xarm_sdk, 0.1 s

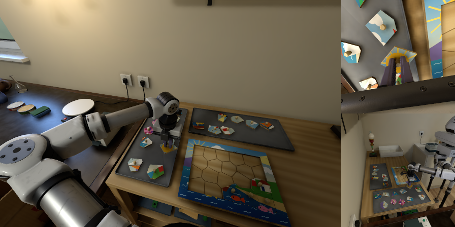R 634 95 73, 0 0 -100, -12 -99 0, 11. Base. Camera 254 15 560, 77 14 -62, 18 -98 0
arm.set_servo_cartesian([634.3, 95.1, 72.7, -180.0, -0.1, -6.9])
arm.set_gripper_position(87)
base.move(0.0, 0.0, 0.0)

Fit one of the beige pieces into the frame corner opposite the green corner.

arm.set_servo_cartesian([641.0, 72.7, 74.8, -180.0, -0.1, -27.6])
arm.set_gripper_position(2)
base.move(-0.1, -0.1, 0.0)
